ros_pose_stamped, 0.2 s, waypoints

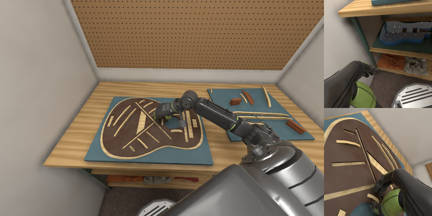R 457 -240 905, 20 -7 -98, 57 82 6, 20, tips 15 30 125, 23 66 125, 6 63 125, -10 41 61, -22 40 55. L 146 220 773, -8 -38 -92, -98 -13 14, 96, tips 15 12 123, 21 -106 124, 4 -106 125, -13 -107 122, -28 -104 102. Base. Head -29 46. Camera 90 -39 1433, 61 -33 -72, -48 -88 0
right_pose: {position: {x: 0.4569, y: -0.2396, z: 0.9052}, orientation: {x: 0.300, y: 0.948, z: -0.004, w: 0.109}}
right_gripper: {position: 0.0199}
right_thumb: {thumb_x: 0.0153, thumb_y: 0.0295, thumb_z: 0.1245}
right_index: {index_x: 0.0234, index_y: 0.0655, index_z: 0.1249}
right_middle: {middle_x: 0.0061, middle_y: 0.0633, middle_z: 0.1250}
right_ring: {ring_x: -0.0100, ring_y: 0.0414, ring_z: 0.0613}
right_little: {little_x: -0.0217, little_y: 0.0403, little_z: 0.0554}
left_pose: {position: {x: 0.1456, y: 0.2203, z: 0.7729}, orientation: {x: 0.746, y: -0.636, z: 0.093, w: 0.174}}
left_gripper: {position: 0.0960}
left_thumb: {thumb_x: 0.0150, thumb_y: 0.0120, thumb_z: 0.1231}
left_index: {index_x: 0.0211, index_y: -0.1057, index_z: 0.1242}
left_middle: {middle_x: 0.0040, middle_y: -0.1062, middle_z: 0.1253}
left_ring: {ring_x: -0.0125, ring_y: -0.1069, ring_z: 0.1216}
left_little: {little_x: -0.0281, little_y: -0.1044, little_z: 0.1022}
base: {forward: 0.0000, left: 0.0000, turn_left: 0.000}
head: {pan: -0.500, tilt: 0.798}

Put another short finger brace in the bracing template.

right_pose: {position: {x: 0.4580, y: -0.2396, z: 0.9081}, orientation: {x: 0.300, y: 0.948, z: -0.004, w: 0.109}}
right_gripper: {position: 0.0209}
right_thumb: {thumb_x: 0.0154, thumb_y: 0.0298, thumb_z: 0.1245}
right_index: {index_x: 0.0236, index_y: 0.0683, index_z: 0.1254}
right_middle: {middle_x: 0.0061, middle_y: 0.0634, middle_z: 0.1250}
right_ring: {ring_x: -0.0100, ring_y: 0.0414, ring_z: 0.0633}
right_little: {little_x: -0.0217, little_y: 0.0403, little_z: 0.0574}
left_pose: {position: {x: 0.1459, y: 0.2203, z: 0.7728}, orientation: {x: 0.746, y: -0.636, z: 0.093, w: 0.174}}
base: {forward: 0.0000, left: 0.0001, turn_left: 0.000}
head: {pan: -0.498, tilt: 0.797}
